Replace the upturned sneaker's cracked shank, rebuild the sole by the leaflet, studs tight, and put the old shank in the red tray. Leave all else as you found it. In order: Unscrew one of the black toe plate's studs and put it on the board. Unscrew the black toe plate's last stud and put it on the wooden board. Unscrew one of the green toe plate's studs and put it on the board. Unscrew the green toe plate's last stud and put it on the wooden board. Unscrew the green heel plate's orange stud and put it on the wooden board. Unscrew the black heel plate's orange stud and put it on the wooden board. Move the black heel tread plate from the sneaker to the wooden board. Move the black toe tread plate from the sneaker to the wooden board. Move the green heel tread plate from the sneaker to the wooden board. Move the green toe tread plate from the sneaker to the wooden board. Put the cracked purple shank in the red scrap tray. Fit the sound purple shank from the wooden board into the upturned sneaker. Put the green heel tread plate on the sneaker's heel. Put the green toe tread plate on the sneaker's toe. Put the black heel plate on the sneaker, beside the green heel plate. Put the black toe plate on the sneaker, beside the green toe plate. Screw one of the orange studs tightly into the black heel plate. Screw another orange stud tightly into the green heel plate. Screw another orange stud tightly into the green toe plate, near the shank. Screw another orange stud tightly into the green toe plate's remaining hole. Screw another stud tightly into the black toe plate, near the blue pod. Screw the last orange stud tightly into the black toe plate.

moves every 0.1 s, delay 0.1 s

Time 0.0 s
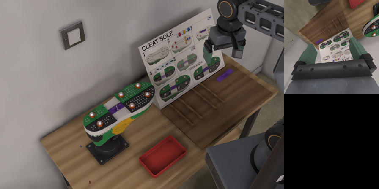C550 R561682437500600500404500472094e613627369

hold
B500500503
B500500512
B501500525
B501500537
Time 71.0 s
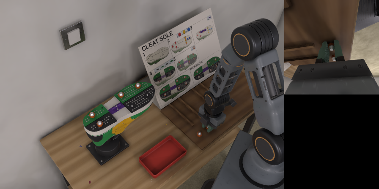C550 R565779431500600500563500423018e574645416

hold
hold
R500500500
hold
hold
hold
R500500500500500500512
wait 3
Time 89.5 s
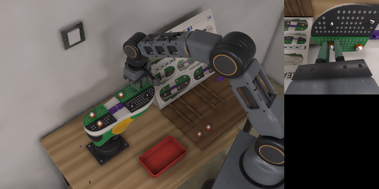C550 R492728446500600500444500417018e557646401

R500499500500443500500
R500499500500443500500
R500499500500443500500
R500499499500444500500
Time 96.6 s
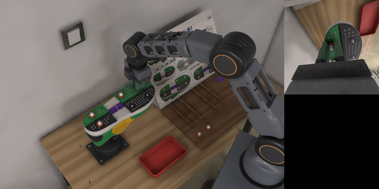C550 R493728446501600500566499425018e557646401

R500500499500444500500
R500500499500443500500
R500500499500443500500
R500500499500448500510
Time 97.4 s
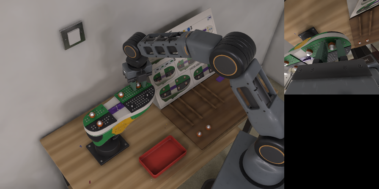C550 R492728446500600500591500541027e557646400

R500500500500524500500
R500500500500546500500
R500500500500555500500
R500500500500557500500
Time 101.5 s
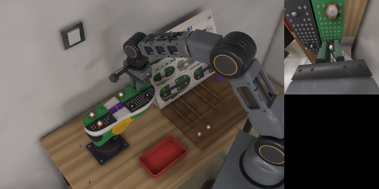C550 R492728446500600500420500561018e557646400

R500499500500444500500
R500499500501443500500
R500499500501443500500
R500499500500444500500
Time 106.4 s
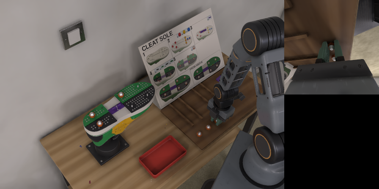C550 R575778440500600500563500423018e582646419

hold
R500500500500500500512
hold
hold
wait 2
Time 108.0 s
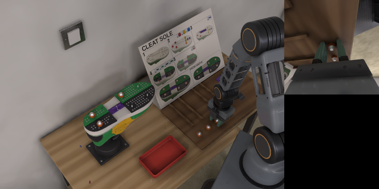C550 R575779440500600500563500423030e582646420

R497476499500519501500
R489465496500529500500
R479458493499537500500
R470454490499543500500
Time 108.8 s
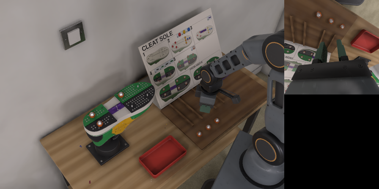C550 R556745434500600501463501407030e586630390

R454456491499551501500
R450463493499552501500
R446469495499552501500
R442476498499552500500
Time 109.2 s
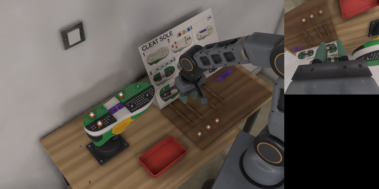C550 R535727430500600501408500460030e587629382

R438482501499552500503
R436490504499551501500
R435496506500549501500
R435499507500548501500
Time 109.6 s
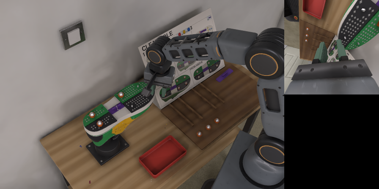C550 R508720431500600500407500537032e574633388

R436502507500548501500
R442508506500547501500
R452514505500544501500
R472521503500535501500
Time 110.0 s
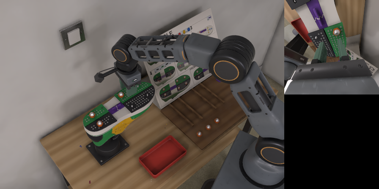C550 R482721434501600500455500589033e555644395

R490524501500524501467
R498516501500513501500
hold
hold
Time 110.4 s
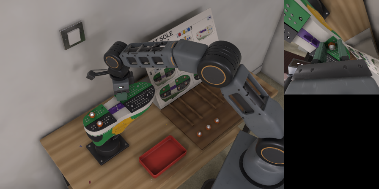C550 R477729435500600500484500599033e548651397

R500500500
hold
hold
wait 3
R500500500500477500500
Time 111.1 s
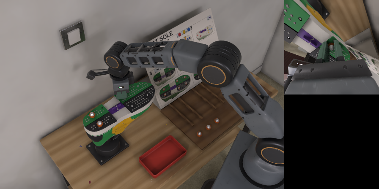C550 R477729435500600500484500599018e548651398

R500500500500454500500
R500500500501446500500
R500500500501446500500
R500500500501446500500
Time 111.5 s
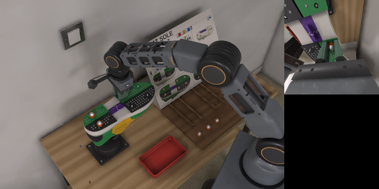C550 R477729435500600500435500576018e548651398

R500500500501446500500
R500500500501446500500
R500500500501446500500
R500500500500446500500
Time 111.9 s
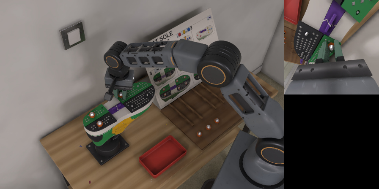C550 R477729435500600500400500503018e548651398

R500500500500446500500
R500500500501446500500
R500500500501446500500
R500500500500446500500
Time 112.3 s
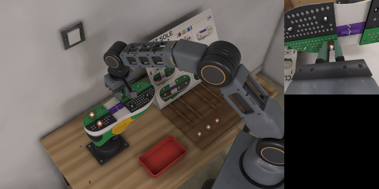C550 R477729435500600500430500428018e548651398

R500500500500446500500
R500500500500446500500
R500500500501447500500
R500500500501447500500
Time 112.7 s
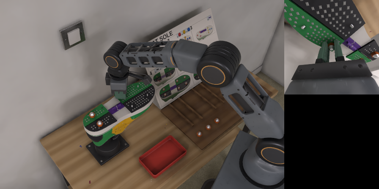C550 R477729435500600499506499400018e548651398

R500500500500446500500
R500500500500446500500
R500500500500446500500
R500500500500446500500
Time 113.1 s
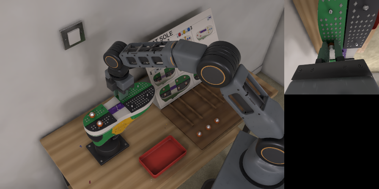C550 R477729435500600500577499437018e548651398

R500500500500446501500
R500500500500446501500
R500500500500450501510
R500500500500469500509
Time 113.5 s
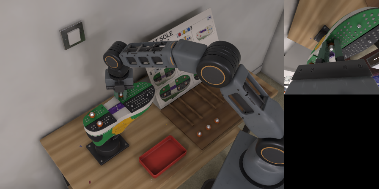C550 R477729435501600500599499515018e548651398

hold
R500500500500499501500
hold
hold
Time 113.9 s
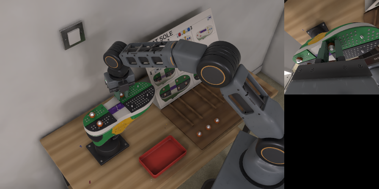C550 R477729435500600500591500541025e548651398

R500500500500504500500
R500500500500524500500
R500500500500546500500
R500500500500555500500
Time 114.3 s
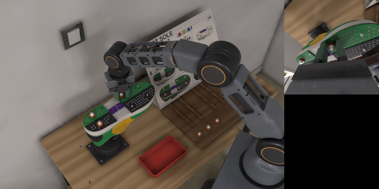C550 R477729435500600500597500526027e548651398

R500500500500556500500
R500500500500557500500
R500500500500557500500
R500500500499557500500
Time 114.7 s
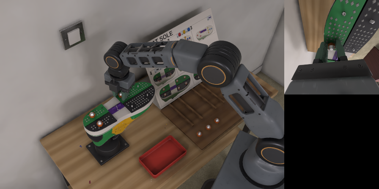C550 R477729435500600500583500444027e548651397

R500500500499557500500
R500500501500556500500
R500500500500556500500
R500500500500557500500
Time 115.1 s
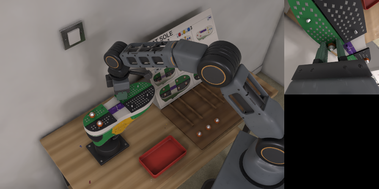C550 R477729435500600500510500401027e548651398

R500500500499557500500
R500500500499556500500
R500500500500556500500
R500500500500556500500
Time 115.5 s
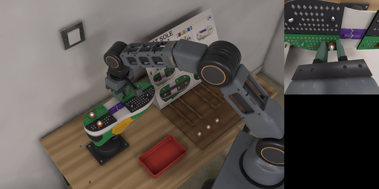C550 R477729435500600500430500428027e548651398

R500500500500557500500
R500500500500557500500
R500500500500557500500
R500500500500557500500
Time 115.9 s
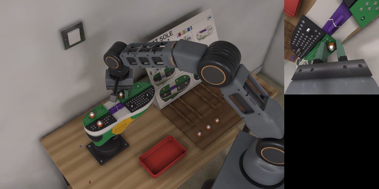C550 R477729435500600500400500507027e548651398

R500500500500556500500
R500500500500556501500
R500499500500557501500
R500499500500557500500
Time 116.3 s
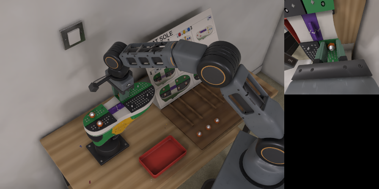C550 R477729435500600500441500581027e548651397

R500500500499552500473
R500501500500532500500
R500500500500511500500
hold
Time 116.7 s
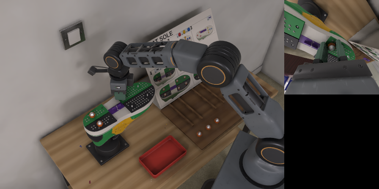C550 R477729435500600500509500600027e548651398

hold
R500500500
R500500500500496500500
R500500500500476500500
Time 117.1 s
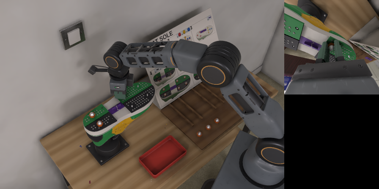C550 R477729435500600500510500599018e548651398

R500500500500454500500
R500500500500445500500
R500500500500444500500
R500500500500444500500
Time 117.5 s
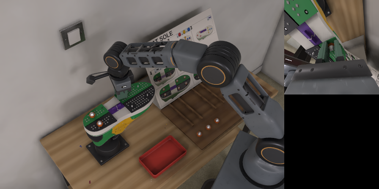C550 R477729435500600500454500589018e548651398

R500500500500443500500
R500500500501443500500
R500500500501444500500
R500500500500443500500
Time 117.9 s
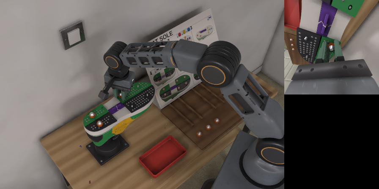C550 R477729435500600500402500522018e548651398

R500500500500443500500
R500500500500444500500
R500500500500443500500
R500500500500443500500
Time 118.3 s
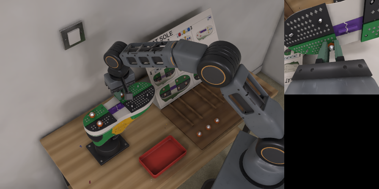C550 R477729435500600500420500439018e548651398

R500500500500443500500
R500500500500444500500
R500500500500444500500
R500500500500443500500
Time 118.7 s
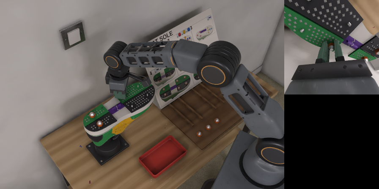C550 R477729435500600500495500400018e548651398

R500500500500443500500
R500500500500443500500
R500500500500443500500
R500500500500443501500
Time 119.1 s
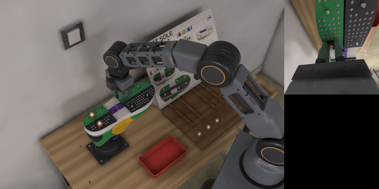C550 R477729435501600499574499432018e548651398

R500500500500443501500
R500500500501444501500
R500500500501448501500
R500500500500467500500
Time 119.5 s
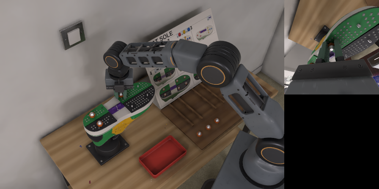C550 R477729435500600500599500513018e548651398

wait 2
R500500500500500500500
R500500500500500500510
R500500500500500500509
hold
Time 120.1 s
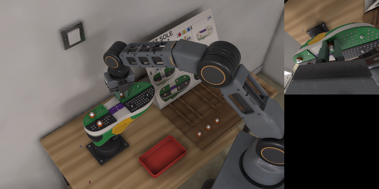C550 R477729435500600500591500541018e548651398

hold
hold
hold
R500500500500504500500
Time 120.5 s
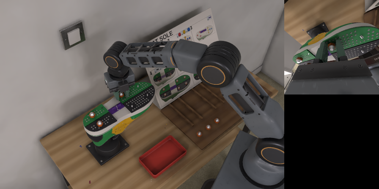C550 R477729435500600500591500541027e548651398

R500500500500524500500
R500500500500546500500
R500500500500555500500
R500500500500556500500
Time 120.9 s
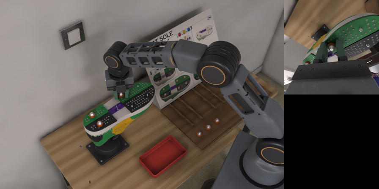C550 R477729435500600500600500506027e548651398

R500499500500557500500
R500499500500557500500
R500500500500556500500
R500500500500556500500
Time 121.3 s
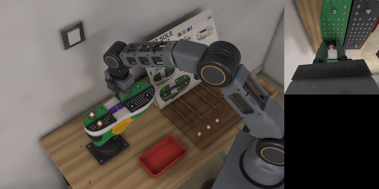C550 R477729435500600500568500427027e548651398

R500500500499557500500
R500500500499557501500
R500500500500557500500
R500500500500556500500
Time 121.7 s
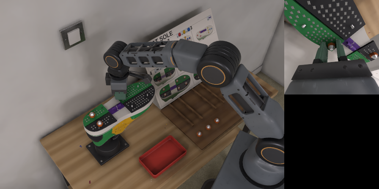C550 R477729435500600499488499401027e548651398

R500500500500556500500
R500500500500557500500
R500500500500557500500
R500500500500556500500
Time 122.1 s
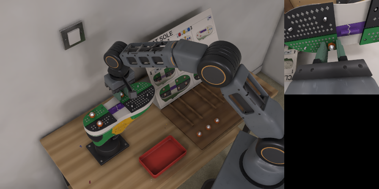C550 R477729435500600500416500445027e548651397

R500500500499556500500
R500500500499556501500
R500500501500557500500
R500499500500557500500
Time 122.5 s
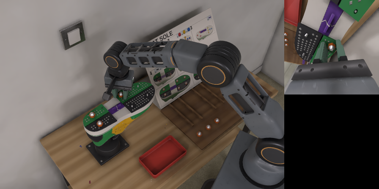C550 R477729435500600500404500529027e548651398

R500500500500557500500
R500500500500557500500
R500500500500556500500
R500500500500552500473
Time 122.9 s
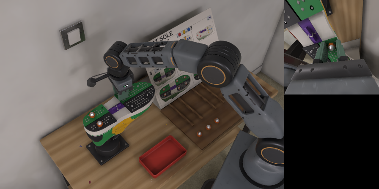C550 R477729435500600500461500592027e548651398

R500500500500532500500
R500500500500511500500
hold
hold
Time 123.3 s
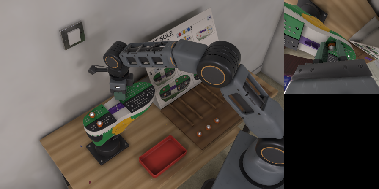C550 R477729435500600500510500599027e548651398

hold
hold
hold
R500500500500496500500
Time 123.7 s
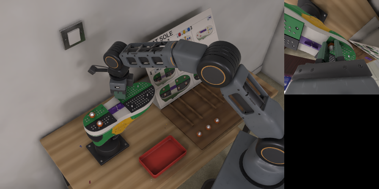C550 R477729435500600500510500599018e548651398

R500500500500476500500
R500500500500454500500
R500500500500445500500
R500500500500444500500
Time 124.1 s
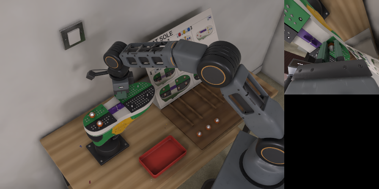C550 R477729435500600500474500596018e548651398

R500500500500444500500
R500500500500443500500
R500500500500443500500
R500500500500444500500
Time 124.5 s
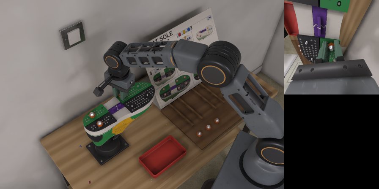C550 R477729435500600500409500542018e548651398

R500500500500444500500
R500500500500444500500
R500500500500443500500
R500500500500443501500
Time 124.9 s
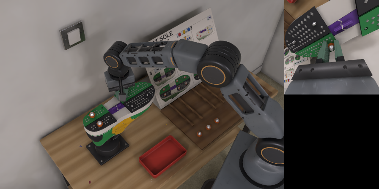C550 R477729435500600500409500458018e548651398

R500500500500444501500
R500500500500444500500
R500500500500443500500
R500500500501443500500
